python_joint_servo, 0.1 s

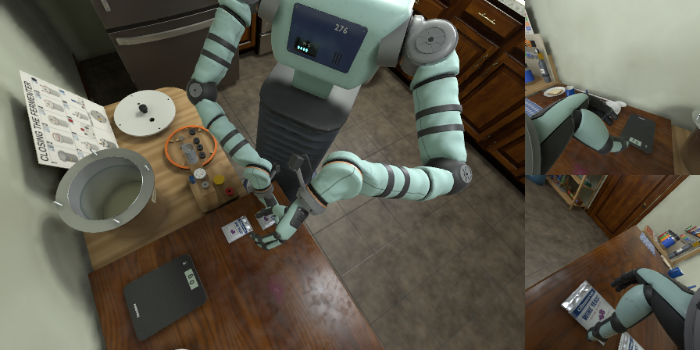R joints 51 18 -78 77 50 -45 35, 420 62 52, 0 -1 -100, 56 83 -1, 74, tips 13 -4 104, 18 82 105, 3 83 105. L joints 55 44 -44 105 58 -69 115, 561 59 363, 18 -68 -71, -97 -26 1, 32, tips 13 -17 105, 18 -61 105, 4 -62 105. Torso joints 355. Base. Camera 686 90 868, -42 -13 -90, -44 90 7
right.servo_j([0.882, 0.320, -1.359, 1.344, 0.877, -0.781, 0.613])
right.gripper.move(0.074)
right.move_thumb(0.013, -0.004, 0.104)
right.move_index(0.018, 0.082, 0.105)
right.move_middle(0.003, 0.083, 0.105)
left.servo_j([0.959, 0.766, -0.776, 1.830, 1.020, -1.212, 2.014])
left.gripper.move(0.032)
left.move_thumb(0.013, -0.017, 0.105)
left.move_index(0.018, -0.061, 0.105)
left.move_middle(0.004, -0.062, 0.105)
torso.move(0.355)
base.move(0.000, 0.000, 0.000)

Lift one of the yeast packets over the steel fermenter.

right.servo_j([0.853, 0.290, -1.366, 1.272, 0.841, -0.717, 0.583])
left.move_index(0.018, -0.062, 0.106)
